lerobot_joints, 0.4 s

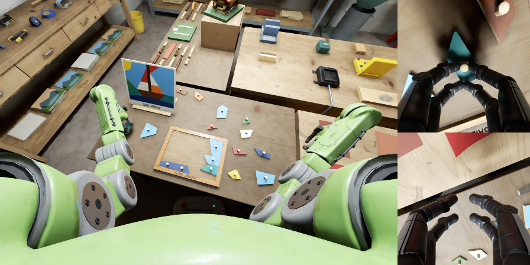R joints 49 -4 61 49 130 135 -64, 382 -538 111, 0 0 -100, -81 58 0, 17, tips 18 -17 146, 18 17 147, -18 17 146, -18 -17 146. L joints 26 19 27 50 40 -118 -121, 541 417 34, 0 0 -100, 72 70 0, 9, tips 18 13 146, 18 -12 146, -18 -6 146, -18 6 146. Torso joints 813. Base. Head 0 62. Camera 98 0 781, 47 0 -88, 0 -100 0
{"right_j1.pos": 48.6, "right_j2.pos": -3.9, "right_j3.pos": 61.4, "right_j4.pos": 49.0, "right_j5.pos": 129.7, "right_j6.pos": 134.9, "right_j7.pos": -63.5, "right_grip.pos": 14, "right_thumb_x.pos": 18.4, "right_thumb_y.pos": -16.7, "right_thumb_z.pos": 146.5, "right_index_x.pos": 18.4, "right_index_y.pos": 16.7, "right_index_z.pos": 146.6, "right_middle_x.pos": -18.4, "right_middle_y.pos": 17.2, "right_middle_z.pos": 146.5, "right_ring_x.pos": -18.4, "right_ring_y.pos": -17.1, "right_ring_z.pos": 146.2, "left_j1.pos": 25.5, "left_j2.pos": 18.9, "left_j3.pos": 27.3, "left_j4.pos": 49.9, "left_j5.pos": 39.8, "left_j6.pos": -118.1, "left_j7.pos": -121.4, "left_grip.pos": 7, "left_thumb_x.pos": 18.3, "left_thumb_y.pos": 12.9, "left_thumb_z.pos": 146.2, "left_index_x.pos": 18.4, "left_index_y.pos": -12.2, "left_index_z.pos": 145.5, "left_middle_x.pos": -18.4, "left_middle_y.pos": -5.9, "left_middle_z.pos": 146.4, "left_ring_x.pos": -18.4, "left_ring_y.pos": 6.0, "left_ring_z.pos": 146.4, "t1.pos": 813.4, "forward.pos": 0.0, "left.pos": 0.0, "turn_left.pos": 0.0, "pan.pos": 0.3, "tilt.pos": 62.0}

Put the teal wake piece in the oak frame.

{"right_j1.pos": 48.7, "right_j2.pos": -3.9, "right_j3.pos": 61.4, "right_j4.pos": 49.0, "right_j5.pos": 129.8, "right_j6.pos": 135.0, "right_j7.pos": -63.6, "right_grip.pos": 14, "right_thumb_x.pos": 18.4, "right_thumb_y.pos": -16.3, "right_thumb_z.pos": 146.4, "right_index_x.pos": 18.4, "right_index_y.pos": 17.1, "right_index_z.pos": 146.1, "right_middle_x.pos": -18.4, "right_middle_y.pos": 17.3, "right_middle_z.pos": 146.4, "right_ring_x.pos": -18.4, "right_ring_y.pos": -16.4, "right_ring_z.pos": 146.2, "left_j1.pos": 23.3, "left_j2.pos": 7.8, "left_j3.pos": 40.8, "left_j4.pos": 55.1, "left_j5.pos": 47.2, "left_j6.pos": -130.2, "left_j7.pos": -100.8, "left_grip.pos": 0, "left_thumb_x.pos": 18.3, "left_thumb_y.pos": 9.2, "left_thumb_z.pos": 144.9, "left_index_x.pos": 18.4, "left_index_y.pos": -6.7, "left_index_z.pos": 143.5, "left_middle_x.pos": -18.4, "left_middle_y.pos": 1.7, "left_middle_z.pos": 142.8, "left_ring_x.pos": -18.4, "left_ring_y.pos": -1.6, "left_ring_z.pos": 142.8, "t1.pos": 813.4, "forward.pos": 0.1, "left.pos": 0.0, "turn_left.pos": 0.0, "pan.pos": 0.4, "tilt.pos": 61.8}
